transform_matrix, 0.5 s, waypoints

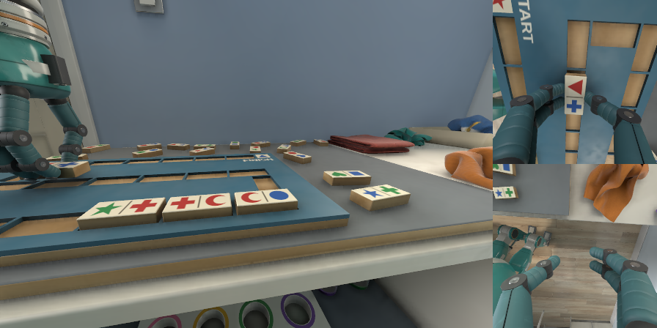R 335 -388 217, -1 0 -100, 37 -93 0, 44, tips 0 -31 146, 12 30 146, -12 30 147. L 372 297 60, -2 0 -100, 97 26 -2, 25, tips 0 21 145, 12 -21 147, -12 -21 147. Base. Head 6 17. Camera 181 9 127, 95 10 -30, 10 -99 0
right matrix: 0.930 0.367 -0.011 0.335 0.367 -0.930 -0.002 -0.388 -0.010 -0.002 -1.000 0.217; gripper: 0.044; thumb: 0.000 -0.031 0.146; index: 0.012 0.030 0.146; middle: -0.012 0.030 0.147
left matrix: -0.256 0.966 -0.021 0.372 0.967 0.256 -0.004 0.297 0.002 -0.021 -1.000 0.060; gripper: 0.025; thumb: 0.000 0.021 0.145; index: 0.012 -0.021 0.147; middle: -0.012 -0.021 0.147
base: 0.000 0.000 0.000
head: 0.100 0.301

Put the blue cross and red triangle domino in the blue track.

left matrix: -0.255 0.966 -0.026 0.372 0.967 0.255 -0.010 0.298 -0.003 -0.028 -1.000 0.045; gripper: 0.010; thumb: 0.000 0.011 0.142; index: 0.012 -0.013 0.144; middle: -0.012 -0.014 0.144
head: 0.098 0.301
